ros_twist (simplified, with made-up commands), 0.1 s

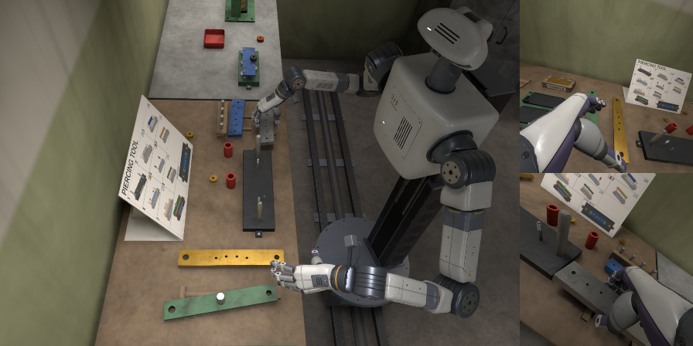R 382 -413 47, 0 14 -99, 99 -16 -2, 50, tips 15 15 125, 20 81 126, 4 79 126, -12 78 122, -27 76 109. L 520 251 228, 7 -77 -64, -100 -9 0, 96, tips 15 12 123, 21 -106 124, 4 -106 125, -13 -107 122, -28 -104 102. Base. Camera 788 676 1219, -21 -58 -79, -96 28 4

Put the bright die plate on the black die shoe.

right_twist: {linear: {x: 0.007, y: 0.018, z: 0.088}, angular: {x: 0.00, y: -0.08, z: 0.14}}
right_gripper: {position: 0.035}
right_thumb: {thumb_x: 0.000, thumb_y: 0.000, thumb_z: 0.000}
right_index: {index_x: 0.000, index_y: 0.000, index_z: 0.000}
right_middle: {middle_x: 0.000, middle_y: 0.000, middle_z: 0.000}
right_ring: {ring_x: 0.000, ring_y: 0.000, ring_z: 0.000}
right_little: {little_x: 0.000, little_y: 0.000, little_z: 0.000}
left_twist: {linear: {x: 0.000, y: 0.000, z: 0.000}, angular: {x: 0.00, y: 0.00, z: 0.00}}
left_gripper: {position: 0.096}
left_thumb: {thumb_x: 0.000, thumb_y: 0.000, thumb_z: 0.000}
left_index: {index_x: 0.000, index_y: 0.000, index_z: 0.000}
left_middle: {middle_x: 0.000, middle_y: 0.000, middle_z: 0.000}
left_ring: {ring_x: 0.000, ring_y: 0.000, ring_z: 0.000}
left_little: {little_x: 0.000, little_y: 0.000, little_z: 0.000}
cmd_vel: {linear: {x: 0.000, y: 0.000}, angular: {z: 0.00}}
